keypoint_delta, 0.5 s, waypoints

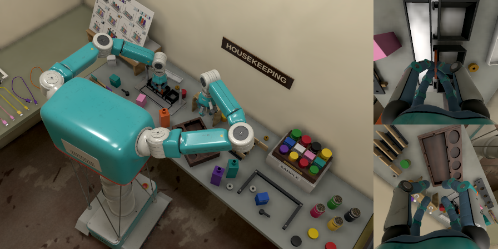R 141 1277 942, 0 100 -1, -82 1 57, 35, tips 0 -24 123, 24 0 123, 0 24 123, -24 0 123. L -92 1475 1238, -2 100 2, -7 -2 100, 4, tips 0 8 123, 9 0 122, 0 -9 123, -9 0 122. Base. Camera 1545, 3 83 56, 100 -4 0

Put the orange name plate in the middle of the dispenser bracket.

R500500500503500497496500502t500500500i500500500m500500500r500500500 L500506500500501496499501505t501486492i479500486m502524483r521500485 B500500500
